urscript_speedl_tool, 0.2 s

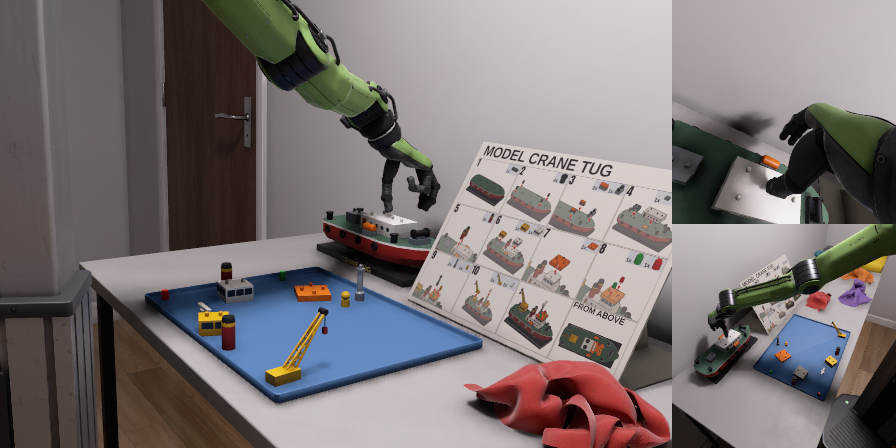R 145 274 1424, 1 100 -1, 91 0 40, 61, tips 15 8 124, 24 85 125, 6 85 125, -10 40 66. Base. Camera 397, 1 22 98, 100 -2 0

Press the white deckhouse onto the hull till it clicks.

speedl(in_tool([-0.010, 0.017, 0.036, -0.02, 0.02, -0.11]), a=5)
rq_move(93)
set_thumb([0.000, 0.000, 0.000])
set_index([0.000, 0.000, 0.000])
set_middle([0.000, 0.000, 0.000])
set_ring([0.000, 0.000, 0.000])
set_base([0.000, 0.000, 0.00])
